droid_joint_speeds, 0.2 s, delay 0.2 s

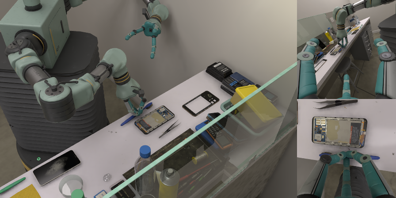R joints 105 54 -103 126 -139 102 22, 482 -276 20, 36 -14 -92, -89 -35 -29, 3, tips 0 -8 146, 7 2 146, -12 7 147. L joints 99 45 -118 94 -3 66 143, 474 57 122, -20 -98 -7, -98 19 8, 142, tips 0 82 147, 71 -41 147, -71 -41 147. Torso joints 148. Camera 597 -1095 905, -6 71 -70, 100 10 1

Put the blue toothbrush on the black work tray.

[0.13, 0.00, 0.05, -0.01, 0.11, 0.10, -0.09, 1.00, 0.000, 0.000, 0.000, 0.003, 0.002, 0.003, -0.008, 0.004, 0.005, 0.00, 0.00, 0.00, 0.01, 0.00, 0.00, 0.00, 0.00, 0.000, 0.000, 0.000, 0.000, 0.000, 0.000, 0.000, 0.000, 0.000, 0.000]
